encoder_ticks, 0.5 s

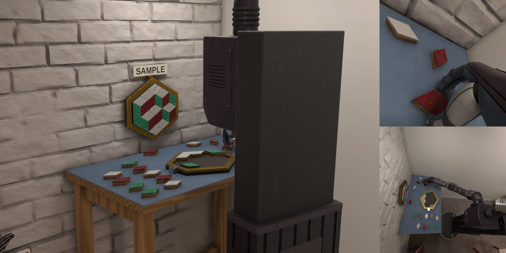R joints 46 33 -24 46 30 -52 17, 627 -402 23, 0 0 -100, 93 -36 -1, 42, tips 13 12 104, 20 67 106, 6 67 106, -8 33 55, -18 33 50. Torso joints 730. Base. Camera -828 720 494, 82 -53 -21, -54 -84 0
2567,2428,1780,2574,2387,1457,2240,42,13,12,104,20,67,106,6,67,106,-8,33,55,-18,33,50,730,0,0,2048

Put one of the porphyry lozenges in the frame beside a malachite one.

2564,2424,1779,2564,2384,1468,2240,18,13,14,104,20,56,105,6,61,105,-8,33,55,-17,33,50,730,0,0,2048
